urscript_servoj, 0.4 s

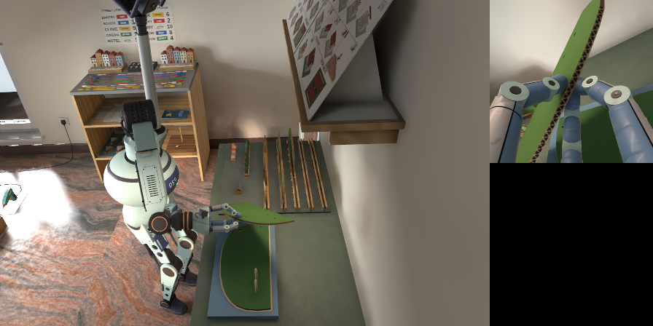R joints 54 53 95 100 80 2, 536 -335 1037, 91 39 -12, 8 -47 -88, 1, tips 0 -13 146, 5 4 146, -5 4 145. Torso joints 320. Base. Camera 879 -1192 1909, -27 77 -57, 95 30 -6
servoj([0.9340, 0.9234, 1.6580, 1.7437, 1.3980, 0.0362])
rq_move(253)
set_thumb([0.000, -0.013, 0.146])
set_index([0.005, 0.004, 0.146])
set_middle([-0.005, 0.004, 0.145])
set_torso([0.320])
set_base([0.000, 0.000, 0.0000])

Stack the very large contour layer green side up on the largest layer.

servoj([0.9731, 1.0130, 1.6679, 1.9326, 1.3929, 0.1303])
rq_move(202)
set_thumb([0.000, 0.013, 0.130])
set_index([-0.025, -0.014, 0.118])
set_middle([0.024, -0.014, 0.118])
